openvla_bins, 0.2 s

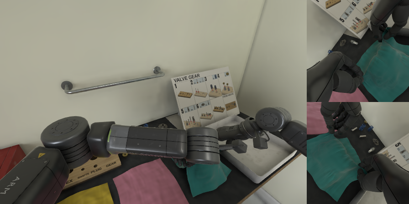R 261 199 547, 4 88 47, -81 -25 53, 0, tips 19 70 109, 20 77 125, 4 70 124, -13 72 122, -28 75 109. L 121 215 491, 2 88 48, 2 48 -88, 0, tips 17 -45 122, 21 -58 127, 4 -46 121, -12 -49 122, -28 -50 109. Base. Head 9 20. Camera 501, -2 -88 -48

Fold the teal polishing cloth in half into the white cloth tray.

128 125 126 128 128 128 1 128 128 128 128 128 128 128 128 128 128 128 128 128 128 128 128 125 126 128 128 128 0 128 128 128 128 128 128 128 128 128 128 128 128 128 128 128 128 128 128 128 128
